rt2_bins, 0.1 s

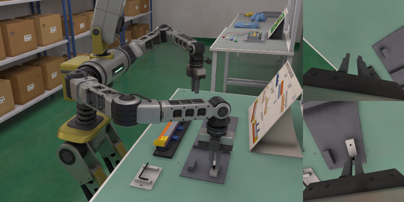R 561 -245 43, 0 0 -100, 100 -2 0, 9. L 389 294 104, 0 0 -100, 64 -77 0, 23. Base. Camera 652 -1183 650, -29 88 -38, 95 31 -1

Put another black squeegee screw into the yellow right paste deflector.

0 128 128 134 128 128 128 255 128 127 134 128 128 128 201 128 128 128
